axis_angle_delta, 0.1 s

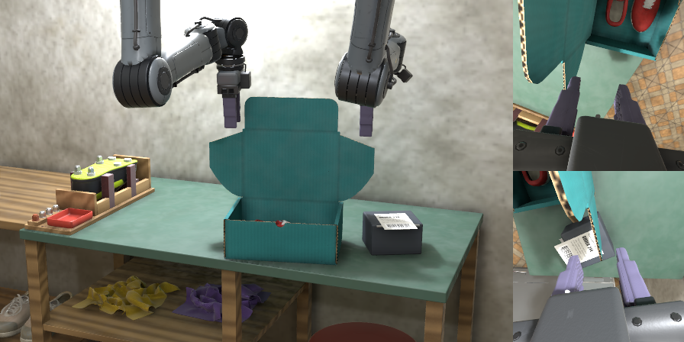R 455 -101 279, 0 0 -100, 97 24 0, 42. L 333 190 301, 8 0 -100, -96 -26 -8, 43. Base. Camera -1396 -601 669, 89 38 -25, 39 -92 0

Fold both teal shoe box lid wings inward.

right position: 0.0 0.0 0.0
left position: 2.8 4.0 -1.5; rotation: 0.03 0.89 -0.46 3.4
base: 0.0 0.0 0.0
